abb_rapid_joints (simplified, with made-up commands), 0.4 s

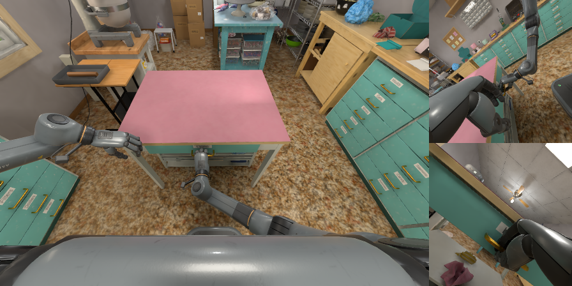R joints 11 1 -57 56 -91 -54 119, 529 78 13, 71 1 -71, 70 3 71, 0, tips 17 41 122, 24 56 124, 6 57 124, -13 55 121. L joints -1 101 -33 103 -28 50 78, 419 332 207, 3 -13 -99, -28 95 -14, 36, tips 17 -21 124, 26 -73 124, 6 -73 124, -15 -73 121. Torso joints 636. Base. Head 0 54. Camera 123 0 697, 58 0 -81, 0 -100 0
T_ROB_R: MoveAbsJ [11.2,1.3,-57.2,56.1,-90.7,-54.2,119.4], v10, fine, tool0;
T_ROB_R: g_MoveTo 0.0;
T_ROB_R: Set_thumb [16.8,41.1,121.8];
T_ROB_R: Set_index [24.3,55.5,123.6];
T_ROB_R: Set_middle [5.6,56.7,123.5];
T_ROB_R: Set_ring [-13.3,55.4,120.7];
T_ROB_L: MoveAbsJ [-0.9,101.5,-32.9,103.3,-28.0,50.1,78.0], v10, fine, tool0;
T_ROB_L: g_MoveTo 35.7;
T_ROB_L: Set_thumb [16.5,-20.7,123.5];
T_ROB_L: Set_index [25.9,-72.5,124.4];
T_ROB_L: Set_middle [5.6,-73.4,124.4];
T_ROB_L: Set_ring [-15.0,-73.5,120.9];
Set_torso [636.4];
Set_base [0.0,0.0,0.0];
Set_head [0.0,54.3];

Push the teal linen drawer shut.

T_ROB_R: MoveAbsJ [10.1,1.7,-57.4,57.8,-90.6,-54.4,118.3], v20, fine, tool0;
T_ROB_R: g_MoveTo 18.0;
T_ROB_R: Set_thumb [17.1,30.8,123.7];
T_ROB_R: Set_index [24.8,63.2,124.6];
T_ROB_R: Set_middle [5.6,62.5,124.5];
T_ROB_R: Set_ring [-13.7,62.6,121.3];
T_ROB_L: MoveAbsJ [-0.9,101.5,-32.9,103.4,-27.9,50.1,78.0], v10, fine, tool0;
T_ROB_L: g_MoveTo 36.0;
T_ROB_L: Set_thumb [16.6,-20.5,123.5];
T_ROB_L: Set_index [25.4,-72.6,124.4];
T_ROB_L: Set_middle [5.6,-73.4,124.3];
T_ROB_L: Set_ring [-15.4,-73.5,120.9];
Set_head [0.0,54.2];
